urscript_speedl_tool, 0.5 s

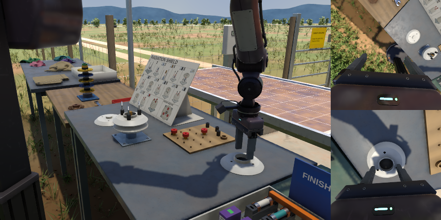R 248 389 761, 0 100 0, -21 0 98, 62. L -525 -4 1223, 0 100 0, 94 0 -34, 110. Base. Camera 440, 0 32 95, 100 0 0

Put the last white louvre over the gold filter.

speedl(in_tool([0.002, 0.002, 0.000, 0.00, 0.00, 0.00]), a=5) # right
rq_move(111) # right
speedl(in_tool([0.000, 0.000, 0.000, 0.00, 0.00, 0.00]), a=5) # left
rq_move(0) # left
set_base([0.000, 0.000, 0.000])
